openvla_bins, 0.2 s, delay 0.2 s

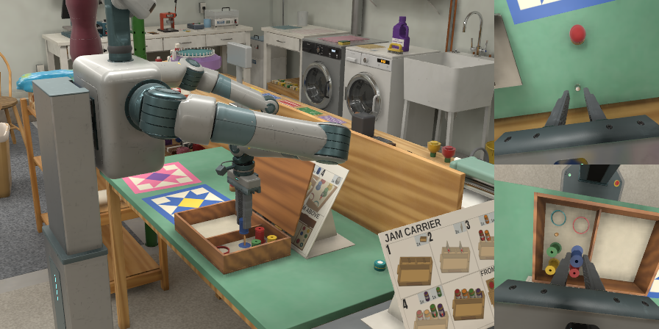R -10 182 1930, 1 94 34, -51 -29 81, 28. L 84 18 2451, 0 94 34, -50 -29 82, 36. Base. Camera 913, 0 -94 -34

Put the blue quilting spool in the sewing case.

128 141 133 128 128 128 48 128 128 128 128 128 128 72 128 128 128
